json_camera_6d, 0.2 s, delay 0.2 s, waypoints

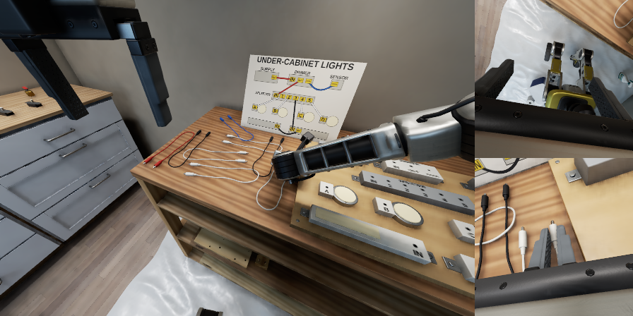R 204 12 568, 41 -3 91, 86 33 -38, 10. L -149 -58 196, 0 75 66, 99 10 -11, 110. Base. Head 8 41. Camera 399, 0 -75 -66
{"right": {"position": [0.204, 0.012, 0.568], "rotation": [0.290, -0.943, -0.163, 0.863, 0.331, -0.381], "gripper": 0.010}, "left": {"position": [-0.149, -0.058, 0.196], "rotation": [0.146, -0.651, 0.745, 0.989, 0.095, -0.111], "gripper": 0.110}, "base": [0.000, 0.000, 0.000], "head": [0.148, 0.717]}

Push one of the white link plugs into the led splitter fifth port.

{"right": {"position": [0.206, 0.006, 0.559], "rotation": [0.289, -0.944, -0.160, 0.863, 0.329, -0.383], "gripper": 0.000}, "left": {"position": [-0.150, -0.058, 0.196], "rotation": [0.146, -0.651, 0.745, 0.989, 0.095, -0.110], "gripper": 0.110}, "base": [0.000, 0.000, 0.000], "head": [0.148, 0.717]}
